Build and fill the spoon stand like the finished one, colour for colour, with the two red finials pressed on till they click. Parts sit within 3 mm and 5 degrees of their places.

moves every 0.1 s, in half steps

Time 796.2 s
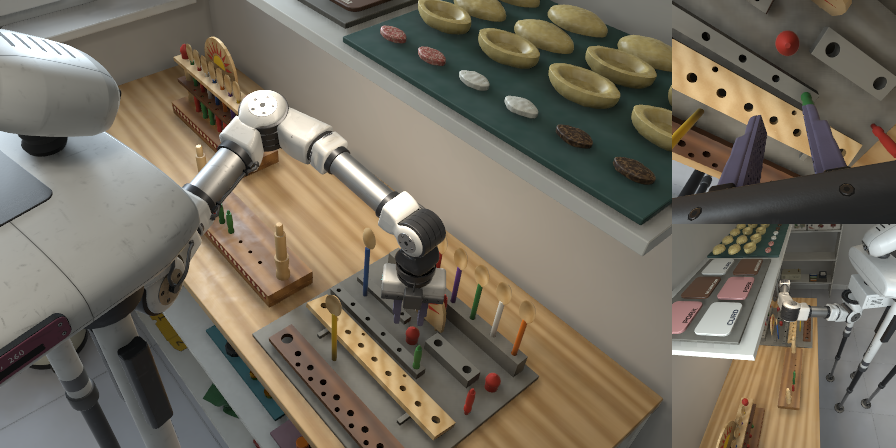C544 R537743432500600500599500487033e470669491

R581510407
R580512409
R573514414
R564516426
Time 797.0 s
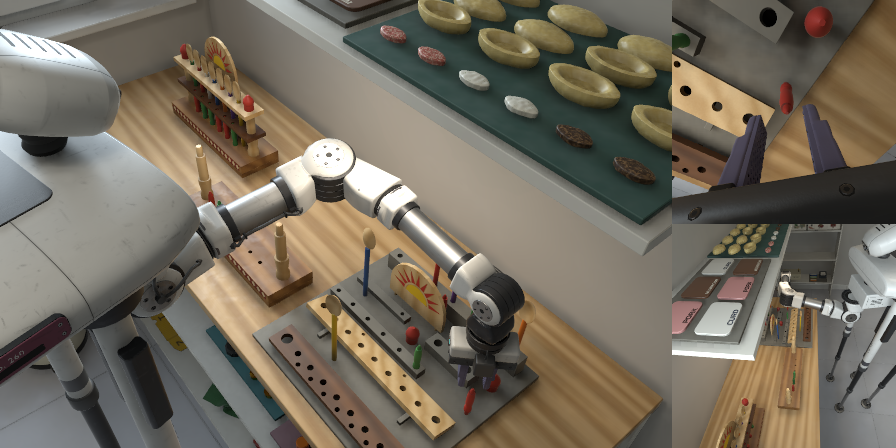C544 R562749403500600500599500487033e498677466

hold
hold
hold
R502514501
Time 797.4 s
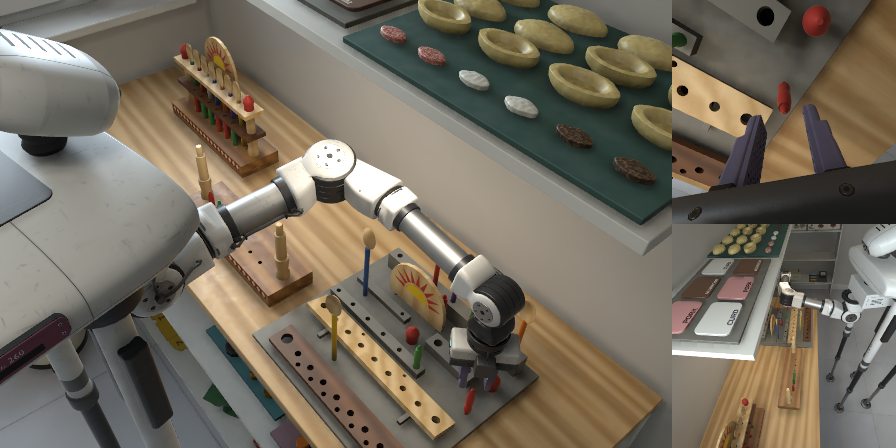C544 R562749403501600500599499487033e498677466

R502532501
R501552498
R501560498
R500556500
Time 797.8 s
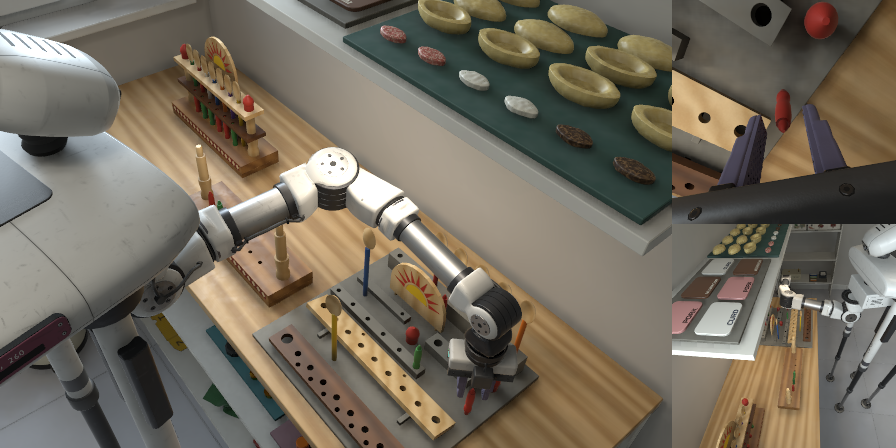C544 R563759403500600500599500487033e499682465

R499544502
R497528501
R500516500
hold
